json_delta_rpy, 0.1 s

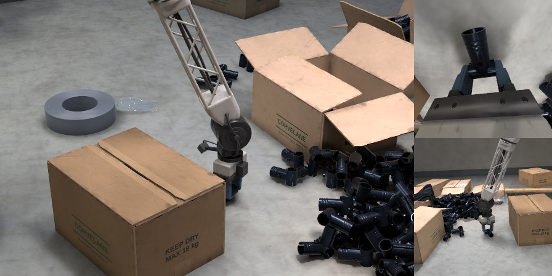R 789 478 38, 1 0 -100, 24 97 0, 45. Camera 1211 -1079 1085, -26 84 -48, 95 30 1

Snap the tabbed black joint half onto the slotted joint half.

{"arm": {"position": {"x": -0.3, "y": -0.2, "z": -2.6}, "grip": 0.38}}
